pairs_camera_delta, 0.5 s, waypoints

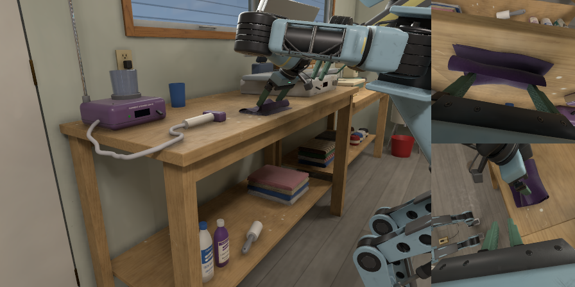R 383 -252 1094, -41 91 0, -69 -31 65, 20. L 203 -157 1088, -38 69 62, -71 21 -67, 110. Camera 1064, -4 -96 -28

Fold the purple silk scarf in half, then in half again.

R: position x=+0 y=+0 z=+0 grip=+1 | L: position x=+27 y=+10 z=-16 rotation rx=+0.2 ry=-0.3 rz=+0.0
